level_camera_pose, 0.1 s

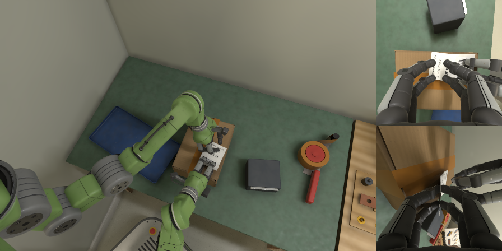R 15 907 269, 41 50 77, 23 -87 44, 0, tips 18 -3 146, 18 8 146, -18 5 146, -18 -6 145. L 37 881 337, 32 94 -12, -36 0 -93, 14, tips 18 15 147, 18 -15 147, -18 -15 147, -18 15 147. Base. Camera 1901, -6 90 43, 100 6 0
R504727317541550577523413544000t500500500i500500500m500500500r500500500 L509720334532594488464500407014t500500500i500500500m500500500r500500500 B500500500

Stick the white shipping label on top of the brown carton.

Rt500514492i500480489m500485493r500514494 Lm500499500r500501501
